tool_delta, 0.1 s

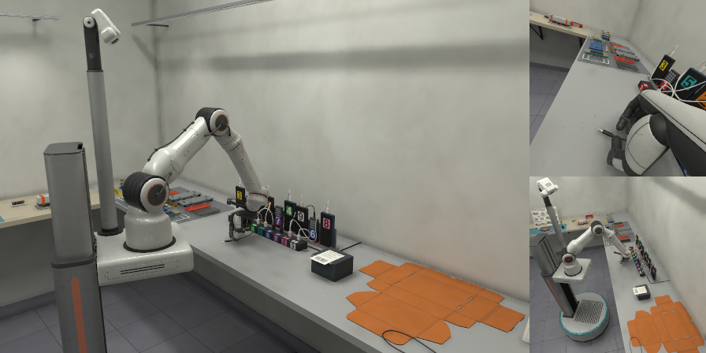R -155 748 1842, -28 96 -7, -24 0 97, 4, tips 24 49 155, 25 85 157, 9 62 105, -14 57 94, -31 55 85. Base. Camera 1538, 0 24 97, 100 1 0

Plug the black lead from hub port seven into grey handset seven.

R498501505501500498501t500500500i500500500m500500501r500500500l500500500 B500500500
